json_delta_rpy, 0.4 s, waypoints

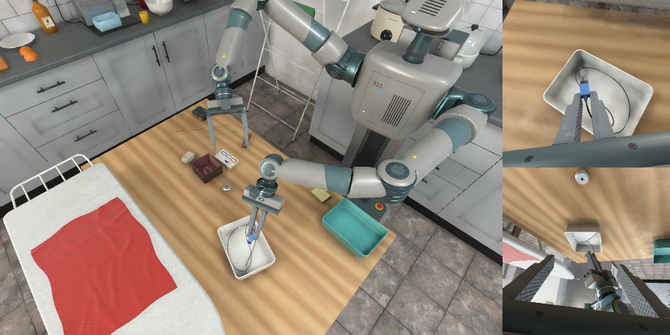R 632 -346 252, 48 62 -62, -79 61 0, 110. L 790 -92 107, 51 15 -85, 29 -96 0, 15. Camera 1068 155 948, -46 -42 -78, -67 74 -1

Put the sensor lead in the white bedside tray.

{"right": {"position": {"x": -0.3, "y": 0.2, "z": 0.2}}, "left": {"position": {"x": 16.9, "y": -8.5, "z": -73.4}, "rotation": {"roll": -1.9, "pitch": 5.8, "yaw": 12.3}, "grip": 0.00}}
